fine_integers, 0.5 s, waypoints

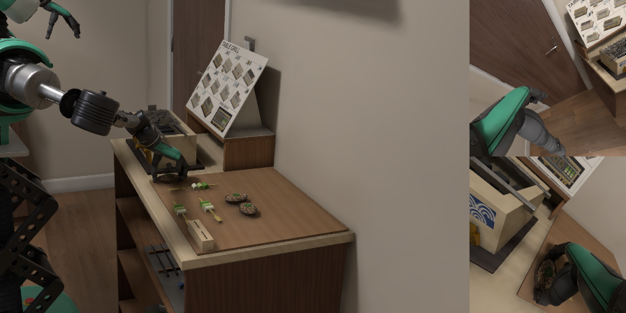R 463 -254 844, -1 1 -100, 98 -17 -1, 67, tips 15 4 124, 24 87 126, 6 87 125, -10 40 66, -21 39 60. L 364 497 1189, 0 0 -100, -100 0 0, 96, tips 15 12 123, 21 -106 124, 4 -106 125, -13 -107 122, -28 -104 102. Base. Camera -258 -1741 1525, 51 79 -34, 85 -53 5
46346,-25425,84352,-23986,-20130,-7,6741,1522,449,12441,2389,8722,12561,625,8658,12539,-980,3983,6589,-2149,3878,5956,36382,49739,118851,22203,-22220,12,9600,1510,1200,12309,2107,-10567,12423,401,-10621,12529,-1251,-10689,12155,-2812,-10439,10221,0,0,0

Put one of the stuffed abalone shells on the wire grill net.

46351,-25414,86044,-23986,-20132,-10,4816,1515,1823,12442,2286,8036,12553,623,7808,12502,-977,4035,6118,-2030,3904,5606,36382,49752,118846,22205,-22221,18,9600,1510,1200,12309,2107,-10567,12423,401,-10621,12529,-1251,-10689,12155,-2812,-10439,10221,-9,4,-1
